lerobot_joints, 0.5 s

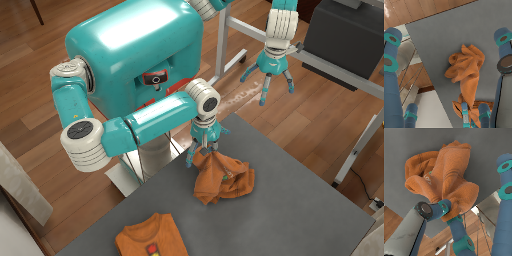R joints 103 44 -74 103 -80 88 81, 441 -83 1010, 12 2 -99, -99 1 -12, 0, tips 0 -3 123, 75 0 122, 0 4 127, -84 0 118. L joints 134 55 -107 95 -48 82 85, 439 158 1105, 1 0 -100, 87 50 1, 126, tips 0 73 123, 73 0 123, 0 -73 123, -73 0 123. Torso joints 382. Base. Camera 800 -471 1841, -43 39 -81, 68 74 0
{"right_j1.pos": 102.6, "right_j2.pos": 44.3, "right_j3.pos": -74.1, "right_j4.pos": 102.6, "right_j5.pos": -79.9, "right_j6.pos": 88.2, "right_j7.pos": 80.8, "right_grip.pos": 0, "right_thumb_x.pos": 0.0, "right_thumb_y.pos": -2.8, "right_thumb_z.pos": 122.9, "right_index_x.pos": 75.4, "right_index_y.pos": 0.0, "right_index_z.pos": 122.1, "right_middle_x.pos": 0.0, "right_middle_y.pos": 4.2, "right_middle_z.pos": 127.1, "right_ring_x.pos": -83.6, "right_ring_y.pos": 0.0, "right_ring_z.pos": 118.4, "left_j1.pos": 133.6, "left_j2.pos": 54.8, "left_j3.pos": -107.2, "left_j4.pos": 95.2, "left_j5.pos": -48.4, "left_j6.pos": 82.2, "left_j7.pos": 84.9, "left_grip.pos": 100, "left_thumb_x.pos": 0.0, "left_thumb_y.pos": 72.7, "left_thumb_z.pos": 123.1, "left_index_x.pos": 72.8, "left_index_y.pos": 0.0, "left_index_z.pos": 123.1, "left_middle_x.pos": 0.0, "left_middle_y.pos": -72.8, "left_middle_z.pos": 123.1, "left_ring_x.pos": -72.8, "left_ring_y.pos": 0.0, "left_ring_z.pos": 123.1, "t1.pos": 381.7, "forward.pos": 0.0, "left.pos": 0.0, "turn_left.pos": 0.0}

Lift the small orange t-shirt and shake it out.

{"right_j1.pos": 109.1, "right_j2.pos": 45.1, "right_j3.pos": -71.9, "right_j4.pos": 99.7, "right_j5.pos": -78.3, "right_j6.pos": 90.8, "right_j7.pos": 79.7, "right_grip.pos": 0, "right_thumb_x.pos": 0.0, "right_thumb_y.pos": 28.2, "right_thumb_z.pos": 94.0, "right_index_x.pos": 75.7, "right_index_y.pos": 0.0, "right_index_z.pos": 121.5, "right_middle_x.pos": 0.0, "right_middle_y.pos": -47.2, "right_middle_z.pos": 72.7, "right_ring_x.pos": -85.3, "right_ring_y.pos": 0.0, "right_ring_z.pos": 117.9, "left_j1.pos": 133.6, "left_j2.pos": 54.8, "left_j3.pos": -107.2, "left_j4.pos": 95.2, "left_j5.pos": -48.4, "left_j6.pos": 82.2, "left_j7.pos": 84.9, "left_grip.pos": 100, "left_thumb_x.pos": 0.0, "left_thumb_y.pos": 72.7, "left_thumb_z.pos": 123.1, "left_index_x.pos": 72.8, "left_index_y.pos": 0.0, "left_index_z.pos": 123.1, "left_middle_x.pos": 0.0, "left_middle_y.pos": -72.8, "left_middle_z.pos": 123.1, "left_ring_x.pos": -72.8, "left_ring_y.pos": 0.0, "left_ring_z.pos": 123.1, "t1.pos": 381.5, "forward.pos": 0.0, "left.pos": 0.0, "turn_left.pos": 0.0}
